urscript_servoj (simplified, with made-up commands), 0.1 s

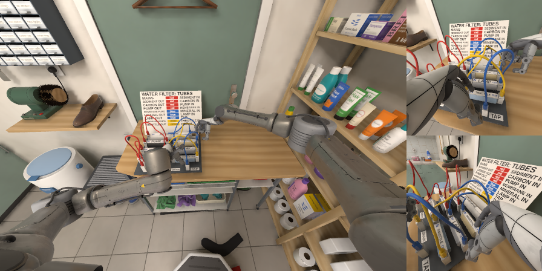R joints 74 28 -76 69 108 -41 5, 708 61 980, -37 32 -87, 69 72 -3, 20, tips 16 25 122, 17 76 123, 7 47 80, -11 43 71. L joints 27 43 -56 133 4 -93 118, 548 145 991, 26 -41 -88, -81 -59 4, 19, tips 16 -26 122, 17 -76 124, 7 -47 80, -11 -44 71. Torso joints 830. Base. Head 3 43. Camera 139 7 1534, 72 4 -69, 6 -100 0
right: servoj([1.2858, 0.4891, -1.3324, 1.2046, 1.8862, -0.7153, 0.0791])
right: rq_move(206)
right: set_thumb([0.016, 0.025, 0.122])
right: set_index([0.017, 0.076, 0.123])
right: set_middle([0.007, 0.047, 0.080])
right: set_ring([-0.011, 0.043, 0.071])
left: servoj([0.4752, 0.7561, -0.9708, 2.3231, 0.0776, -1.6173, 2.0550])
left: rq_move(207)
left: set_thumb([0.016, -0.026, 0.122])
left: set_index([0.017, -0.076, 0.124])
left: set_middle([0.007, -0.047, 0.080])
left: set_ring([-0.011, -0.044, 0.071])
set_torso([0.830])
set_base([0.000, 0.000, 0.0000])
set_head([0.0609, 0.7540])

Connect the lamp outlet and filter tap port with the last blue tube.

right: servoj([1.3494, 0.5400, -1.3187, 1.2612, 1.9070, -0.7565, 0.1334])
right: set_thumb([0.015, 0.025, 0.122])
left: servoj([0.5623, 0.7848, -0.8955, 2.4185, 0.2181, -1.7316, 2.0200])
left: set_index([0.018, -0.076, 0.124])
set_base([0.000, 0.000, 0.0002])
